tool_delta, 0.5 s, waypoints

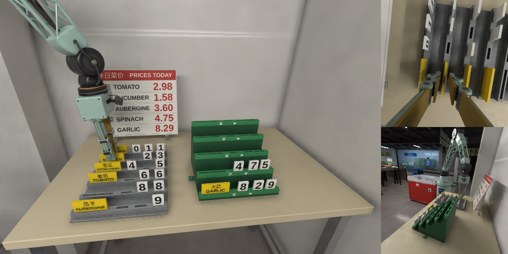R -306 400 626, 7 100 1, 12 0 -99, 22. Base. Camera 456, 1 41 91, 100 -1 0

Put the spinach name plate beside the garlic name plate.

R500500499500500500478 B500500500
